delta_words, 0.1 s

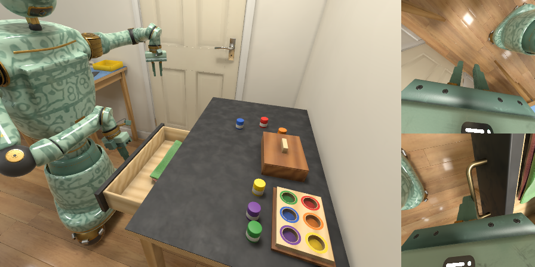R -320 579 652, 29 95 -10, 91 -31 -28, 0. L -241 348 1116, -1 100 1, -98 0 -21, 24. Base. Camera 1298, 1 56 83, 100 -1 0

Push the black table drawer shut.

R right 21 down 1 near 6 tipnear 1 tipright 2 L right 1 down 1 tipaway 0
